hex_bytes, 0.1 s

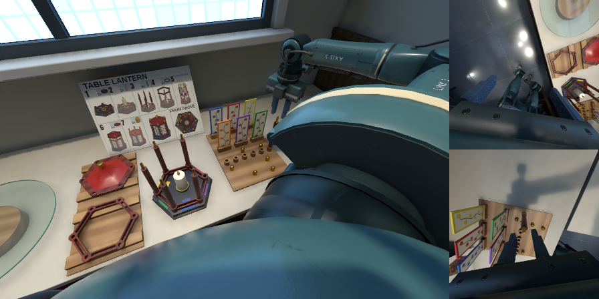R 192 381 526, 1 100 0, 73 0 -68, 30. L -398 169 -81, 1 100 0, 21 0 98, 110. Base. Head -49 48. Camera 1369, 0 74 67, 100 0 0

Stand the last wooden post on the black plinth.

7FF8068BB800800800BAD800800800800800800000800800800800800
